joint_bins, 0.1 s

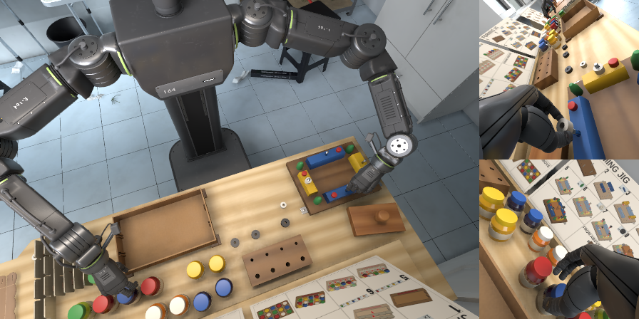R joints 79 69 -102 98 66 -33 26, 540 -329 74, 0 1 -100, 96 28 1, 34, tips 12 16 104, 20 62 105, 5 63 105, -9 34 56, -18 33 50. L joints 73 66 -95 70 131 -57 -84, 511 399 60, 0 0 -100, -38 93 0, 7, tips 13 -25 104, 13 -52 106, 6 -38 52, -9 -36 47, -18 -35 42. Torso joints 676. Base. Camera 658 -36 845, -42 14 -90, 34 94 -1

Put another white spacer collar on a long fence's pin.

128 128 128 128 128 128 128 110 128 128 128 128 128 128 128 128 128 128 128 128 128 128 128 127 127 128 126 129 128 127 0 128 128 128 128 128 128 128 128 128 128 128 128 128 128 128 128 128 128 128
